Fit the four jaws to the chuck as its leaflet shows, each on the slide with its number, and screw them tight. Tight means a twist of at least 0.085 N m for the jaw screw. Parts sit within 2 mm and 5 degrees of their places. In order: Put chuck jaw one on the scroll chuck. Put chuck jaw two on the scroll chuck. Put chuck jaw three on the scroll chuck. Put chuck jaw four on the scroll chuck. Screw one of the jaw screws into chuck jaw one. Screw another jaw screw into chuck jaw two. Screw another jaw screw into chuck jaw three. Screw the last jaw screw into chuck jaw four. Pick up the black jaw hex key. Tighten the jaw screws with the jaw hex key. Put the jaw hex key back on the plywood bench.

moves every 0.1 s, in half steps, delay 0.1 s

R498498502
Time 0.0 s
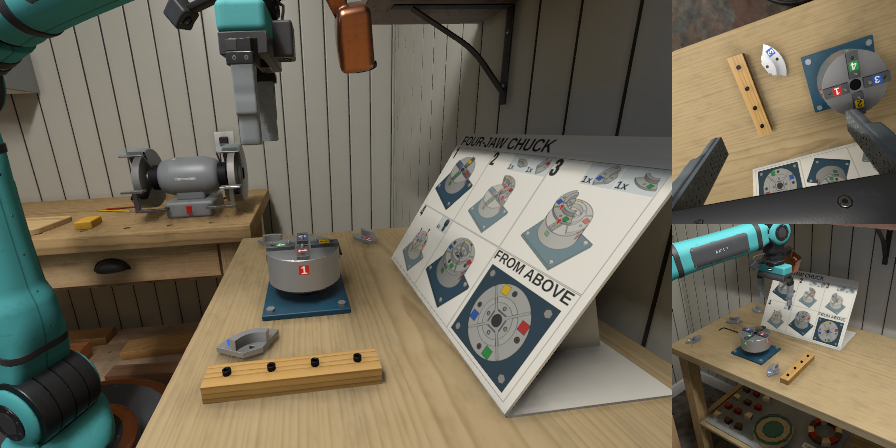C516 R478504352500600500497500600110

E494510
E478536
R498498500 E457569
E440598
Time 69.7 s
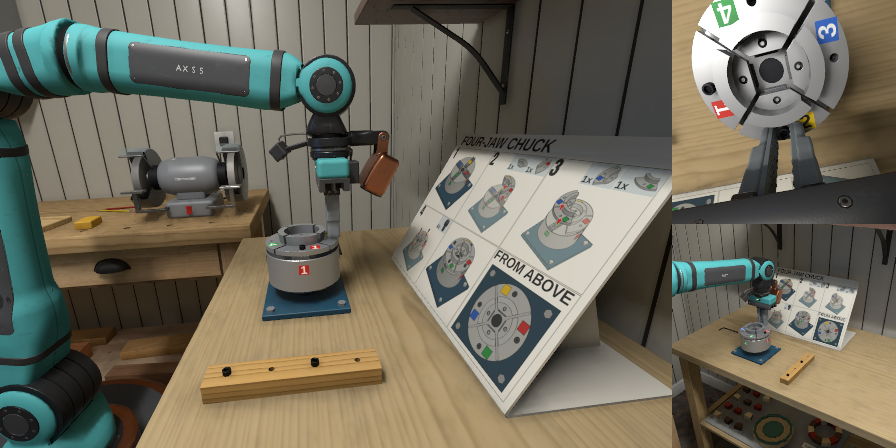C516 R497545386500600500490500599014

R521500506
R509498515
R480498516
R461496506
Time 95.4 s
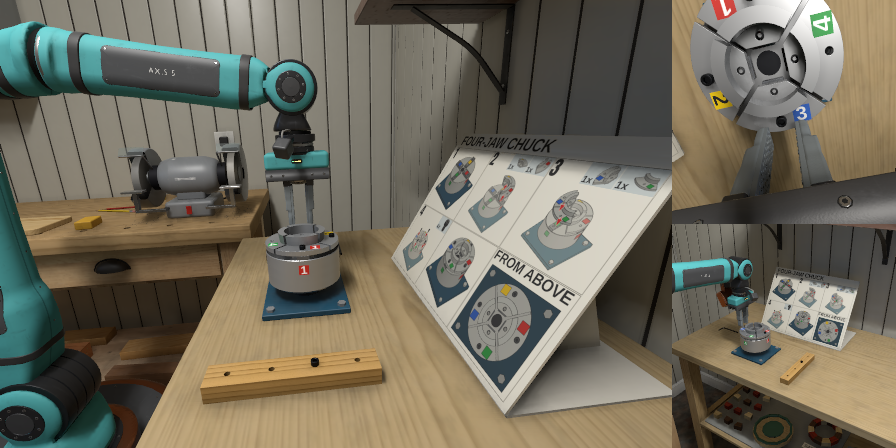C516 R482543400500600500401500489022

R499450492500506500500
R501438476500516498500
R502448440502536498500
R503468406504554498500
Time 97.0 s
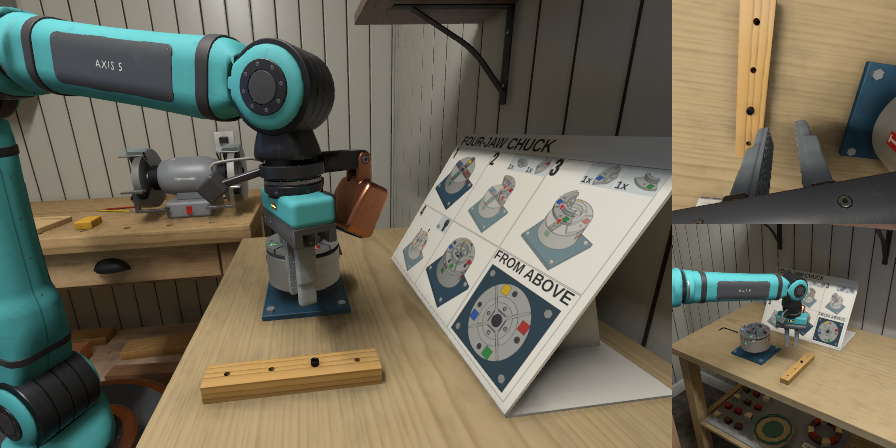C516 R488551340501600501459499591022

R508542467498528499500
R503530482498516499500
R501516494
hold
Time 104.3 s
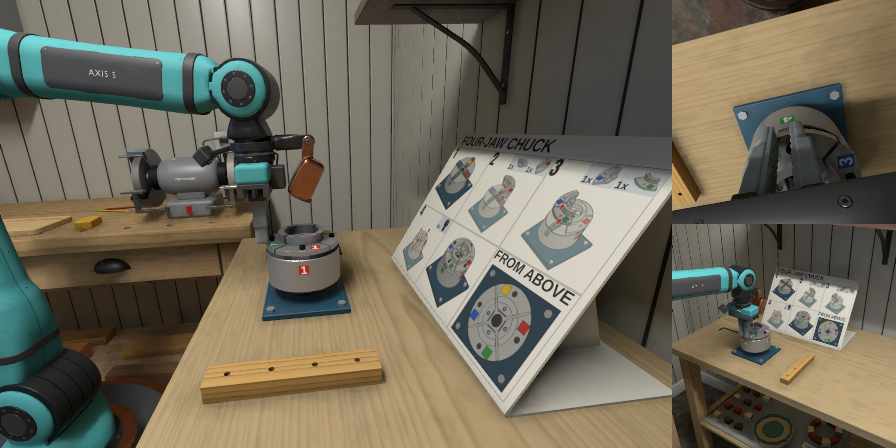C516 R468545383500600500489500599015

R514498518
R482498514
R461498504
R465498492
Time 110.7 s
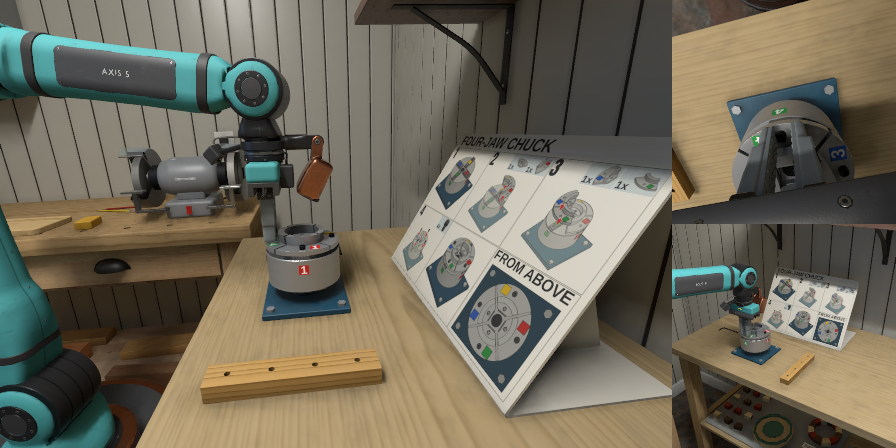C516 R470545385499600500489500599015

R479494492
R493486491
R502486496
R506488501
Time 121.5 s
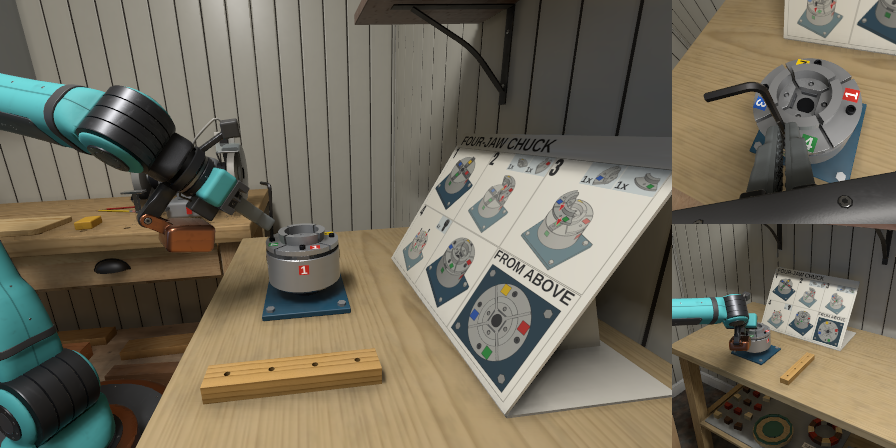C516 R470538384560567544560500420005

hold
R498500499
R500500500
hold
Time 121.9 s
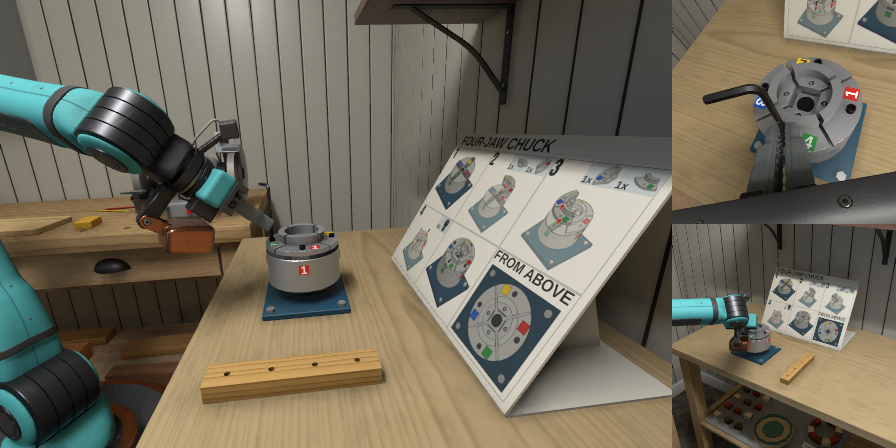C516 R470538384560567545560500420005

hold
hold
hold
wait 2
R497498500500500500519
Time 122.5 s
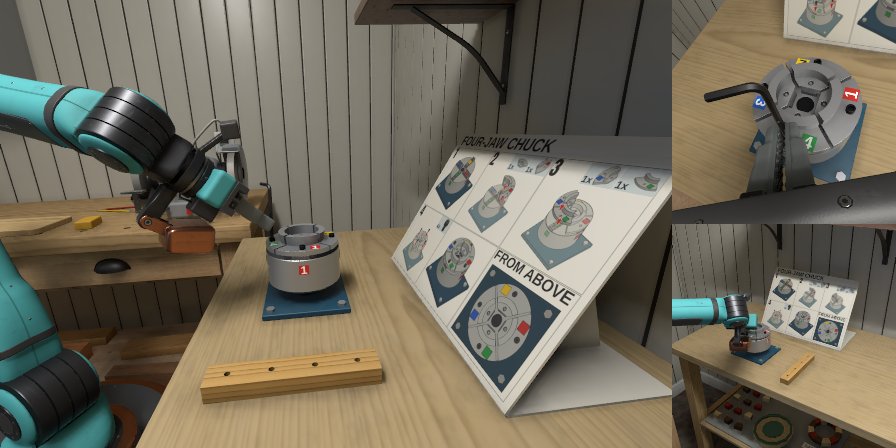C516 R470538384560567545560500420005

hold
hold
hold
R492494497
R486484492
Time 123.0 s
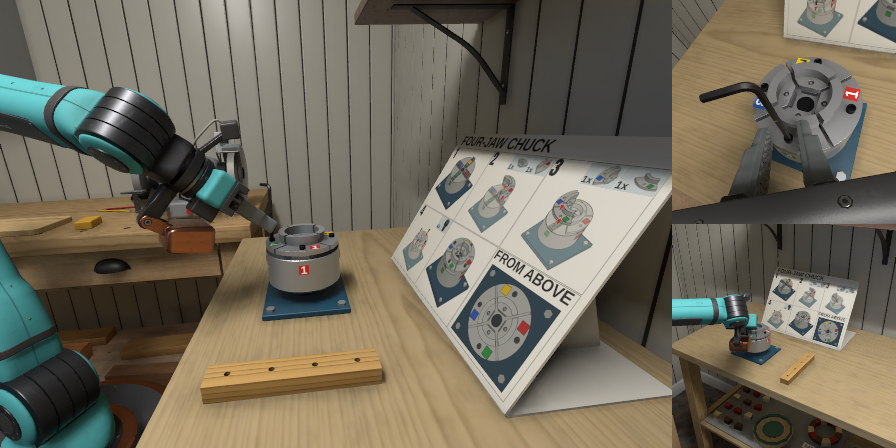C516 R470539384560567545560500420024

R481474486493490500500
R482468481480476503500
R485464481466458504500
R490462484454442505500
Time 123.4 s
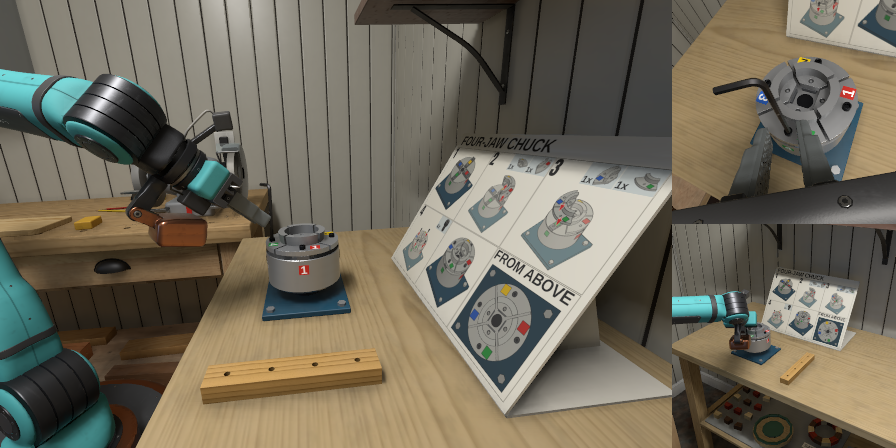C516 R467535382557569545564497423024

R496456490446432507500
R503452497443428507500
R508448504443428509500
R509446509443428510500
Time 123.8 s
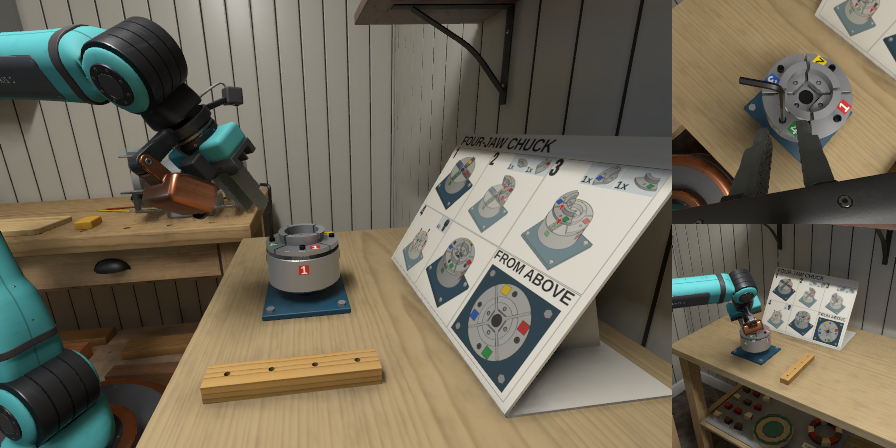C516 R467528380538584539588481456024

R509450514444428511500
R508458519445426511500
R506470524449426512500
R500482526453428511500
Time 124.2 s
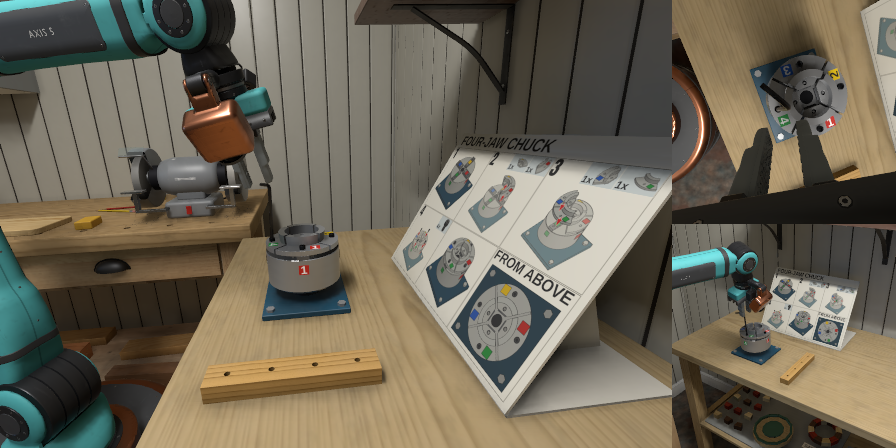C516 R468520382519596520598480506024

R495494524459436510500
R491502520467446510500
R493506515477460507500
R494508510485472506500
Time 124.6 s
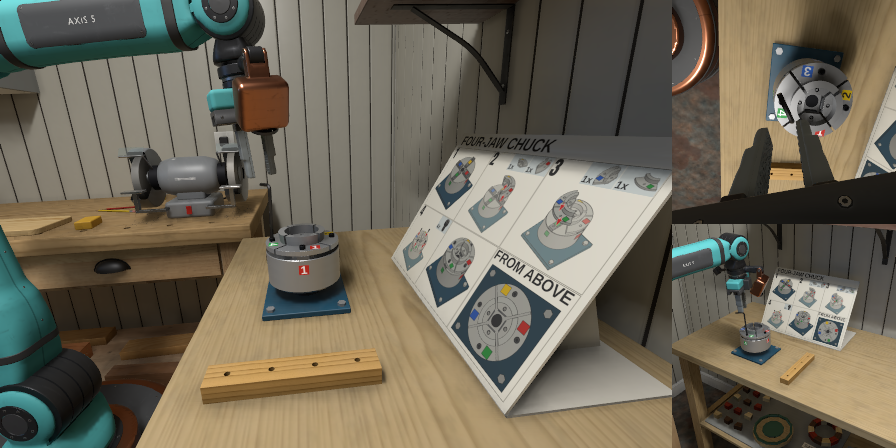C516 R468518386508600499587494548024

R496508507491484504500
R496504502
hold
hold
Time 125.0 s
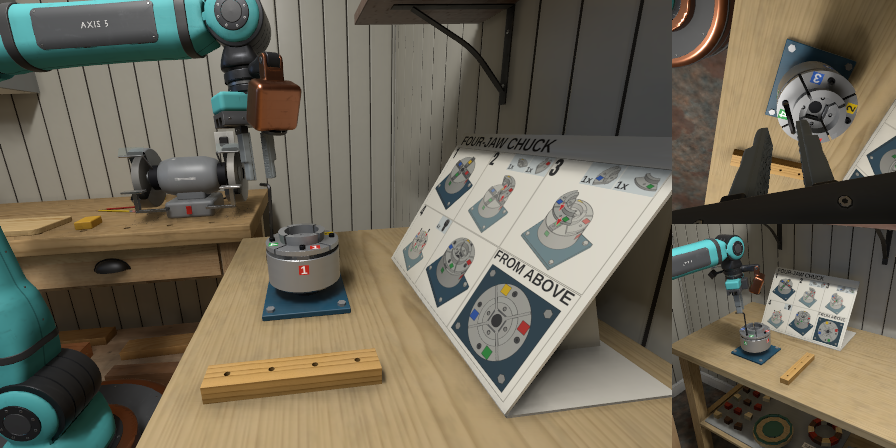C516 R468520387506600492580500560024

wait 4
R502506501498498503500
R506514502497498508500
R509528502494498511500
R510536500494498511500
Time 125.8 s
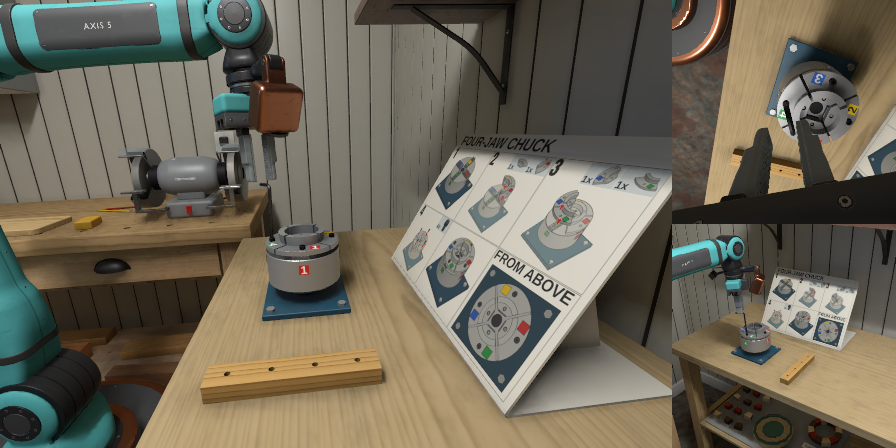C516 R468521387504600491580502560024

R506534499
R501526498499500504500
R497514498
hold
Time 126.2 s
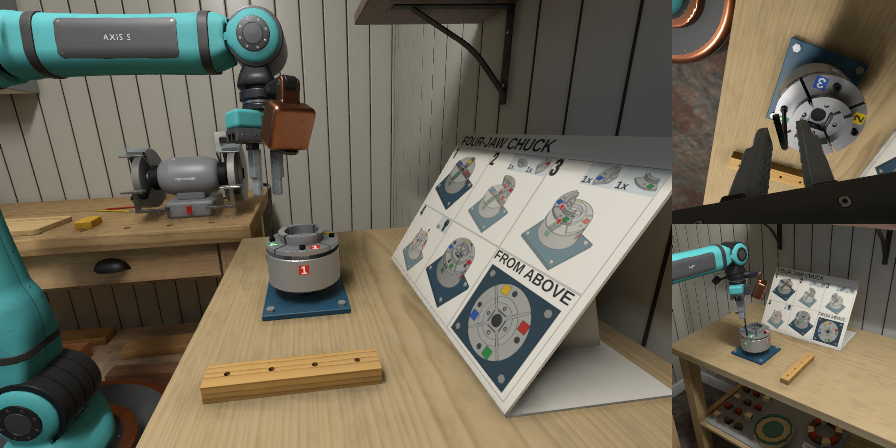C516 R470527387499599489579508561024

hold
R497498500498500499493
hold
R499498502500500500493
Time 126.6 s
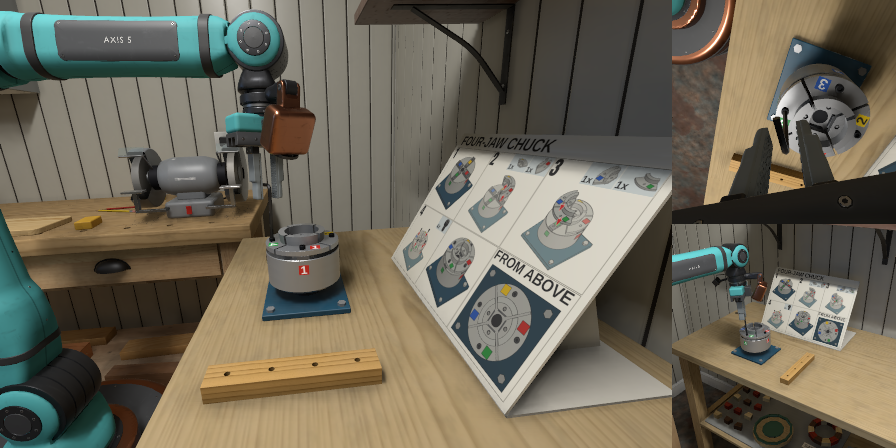C516 R470528387499599489579508561023

R500498500500500500493
hold
R497498500500500500497
hold
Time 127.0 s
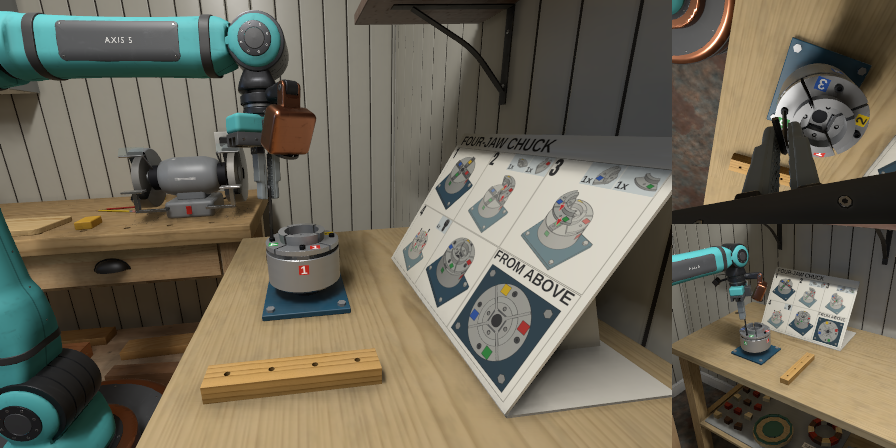C516 R470528387499599488579508561010

R497496500500500500497
hold
hold
hold
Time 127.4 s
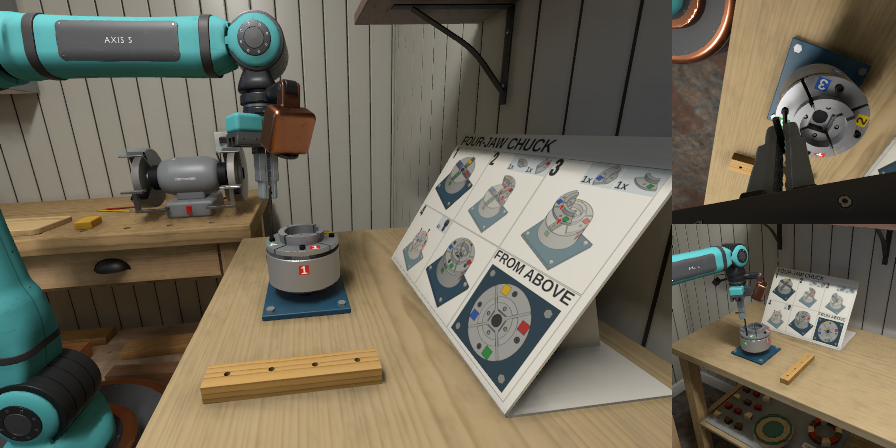C516 R470528387498599488579508561005

hold
R496498492512502497500
R497496485524506495500
R498496486522524494500
R500496493512544497500
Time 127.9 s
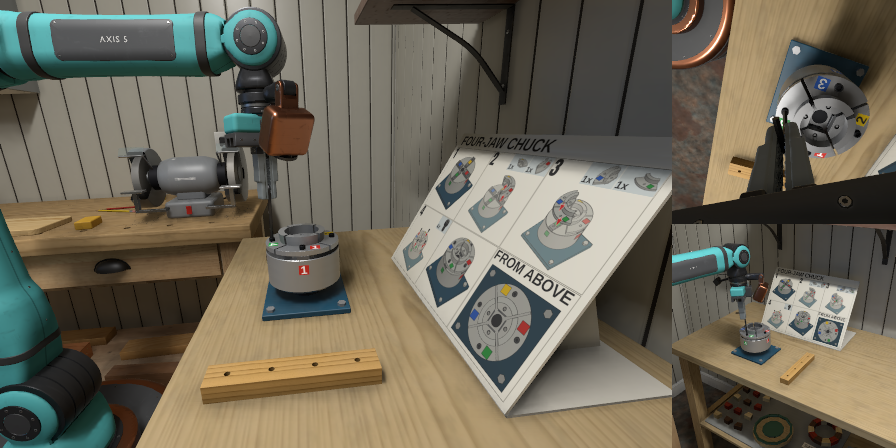C516 R470528386499600495580504560005

R500498500503564499500
R502498501500574500500
R502498501500576500500
R502498501500568500500
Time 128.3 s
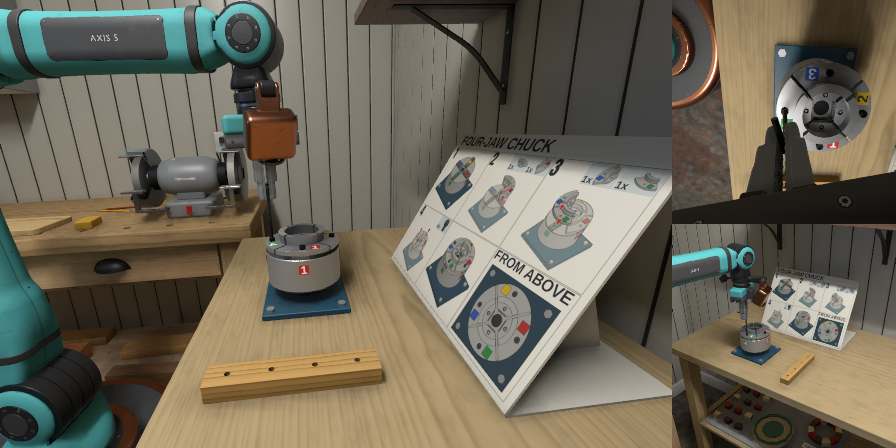C516 R470527385500600500595500531005

R500498500500546500500
R500498500498522500497
hold
R498498500500502502497
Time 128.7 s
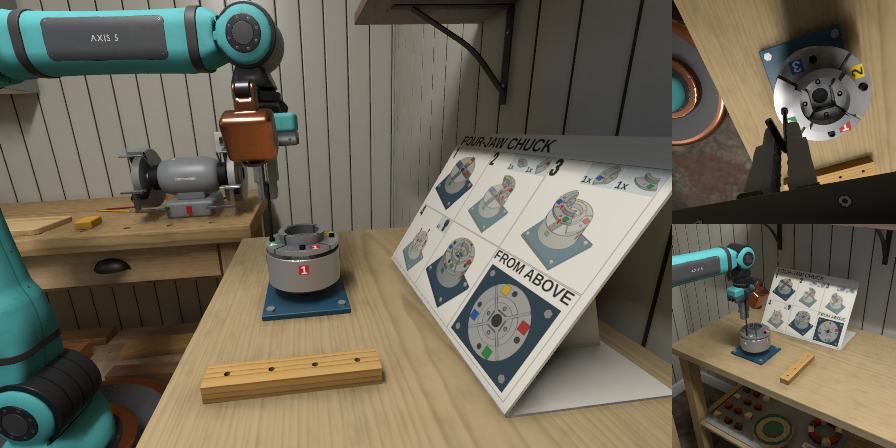C516 R471527385501600500600499501008

hold
hold
hold
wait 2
R496498500500480500500
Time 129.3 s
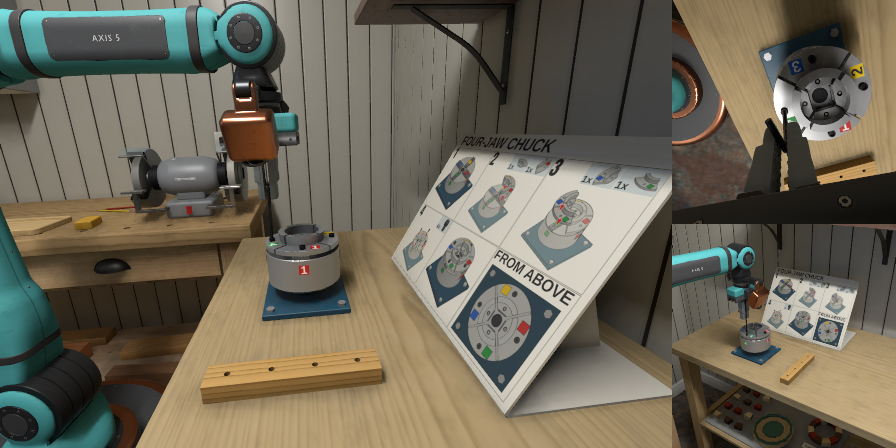C516 R471527385501600500600499501008

R496498500500458500500
R494498500500442500500
R494496499500442500500
R494484501500460500500
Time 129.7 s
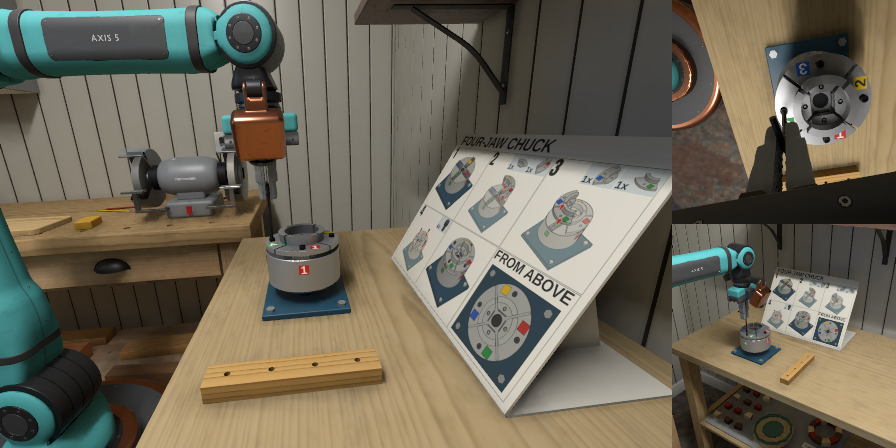C516 R470527385501600500598499522005

R499472497500478500500
R511466487500478500497
R529470473500468500500
R548480458499450502500
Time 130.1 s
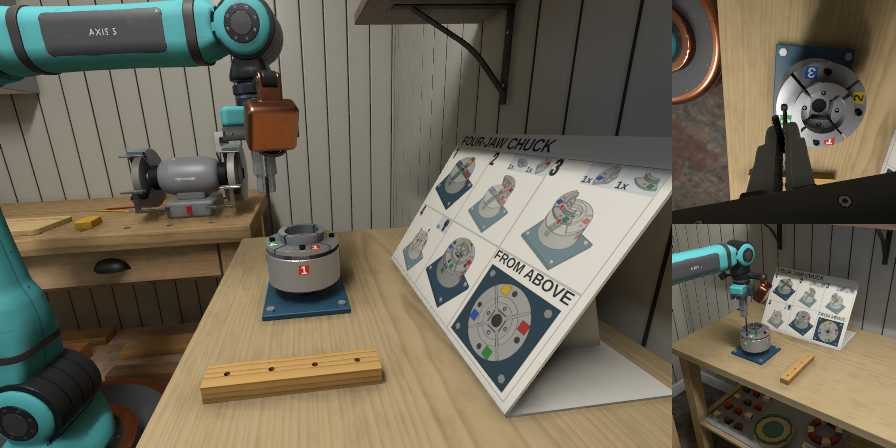C516 R471524385500600500591499541005

R558490449499438502500
R555498450498440499500
R542506459498450499500
R523512475499470499500
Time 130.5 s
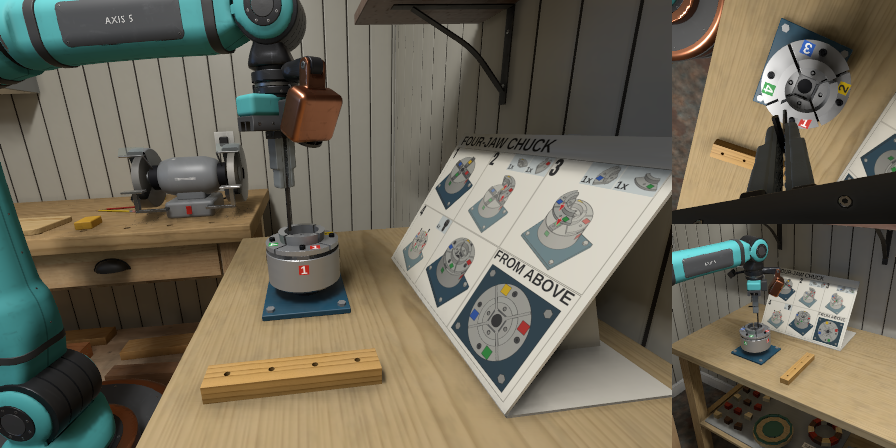C516 R480522377499600500572500569005

R509518489
R502514499
hold
hold
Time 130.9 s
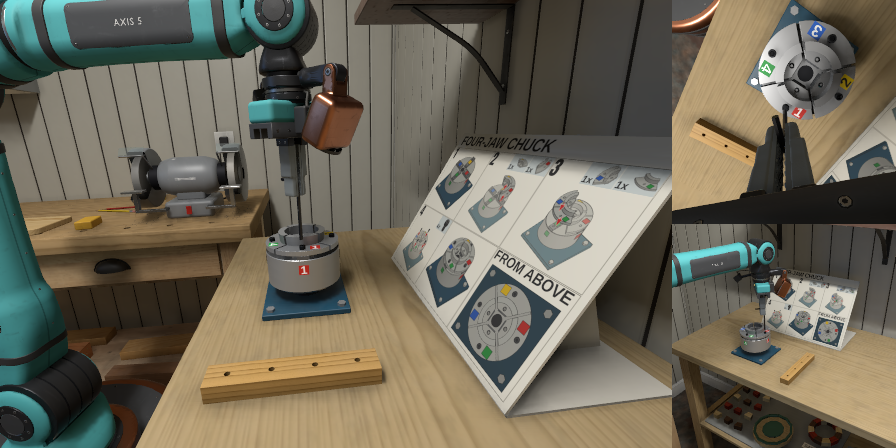C516 R483524374500600500563500578005

hold
R497498500
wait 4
R500502500
R500506500
R500508500
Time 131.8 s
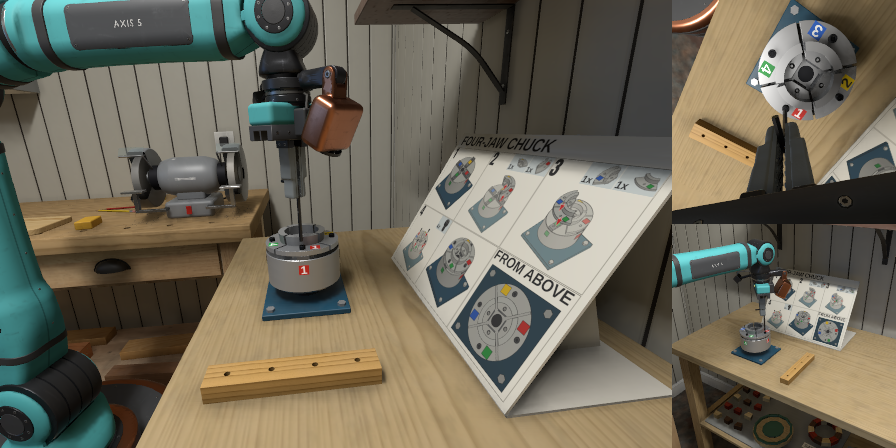C516 R483525374500600500563500578005

R500506500
R499504498
R499504498
R499502498
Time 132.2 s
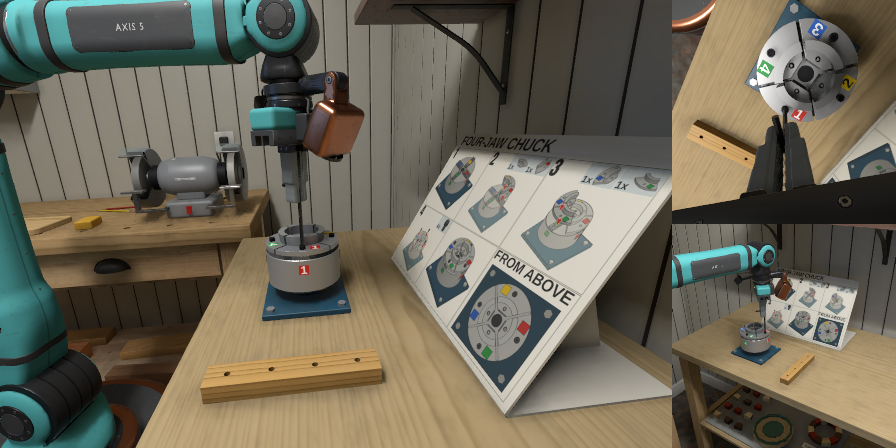C516 R484527373500600500563501578005

R502502499
R501502502
hold
R497502503
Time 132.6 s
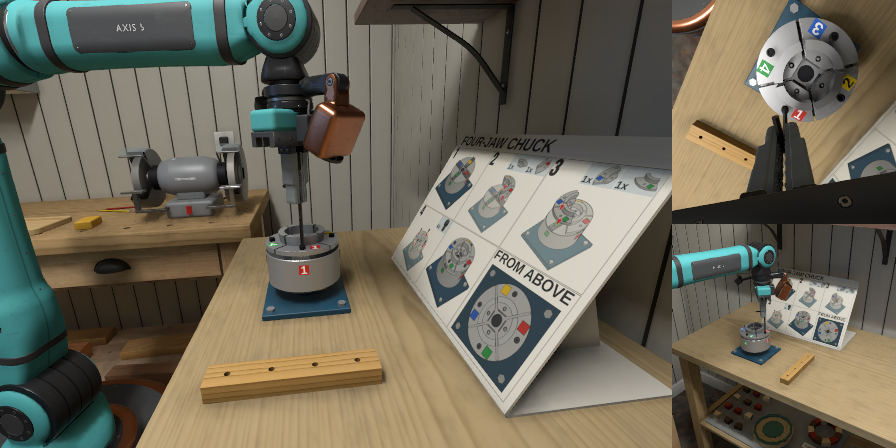C516 R484527373499600500563500578005

hold
R494498499
R496498498
hold
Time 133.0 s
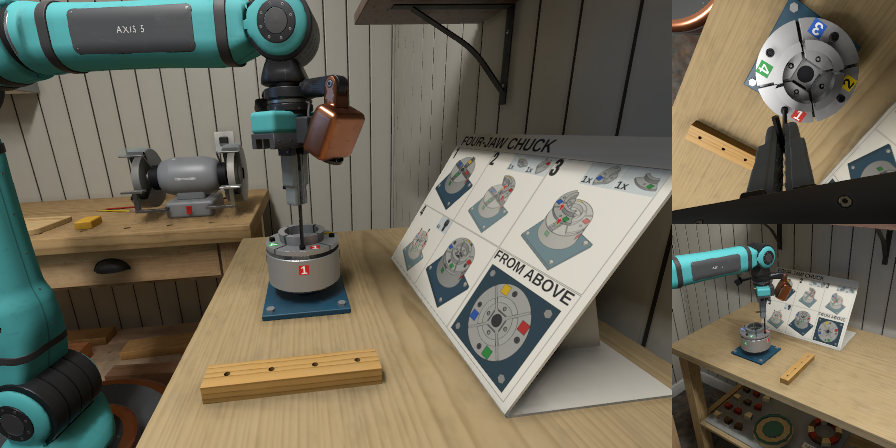C516 R484528373500600499563500578005

R500500500
hold
hold
R498500501500518500500
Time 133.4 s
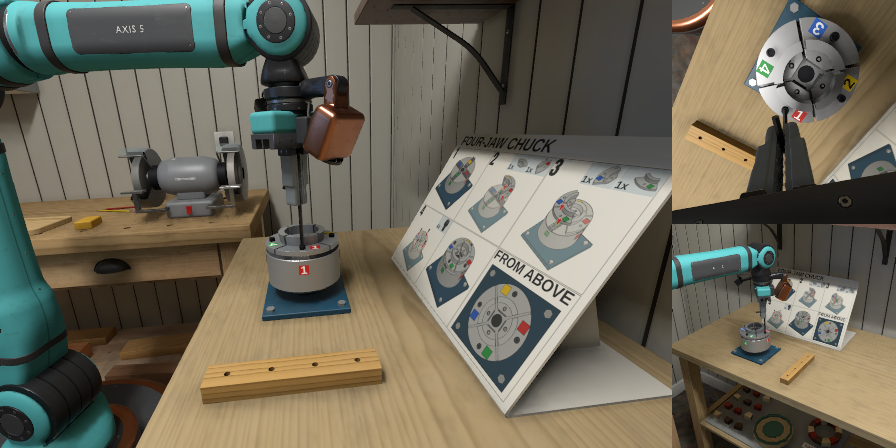C516 R484528373500600500563500578005

R500500503500538500500
R500500503500556500500
R500500503500566500500
R502500501500566500500
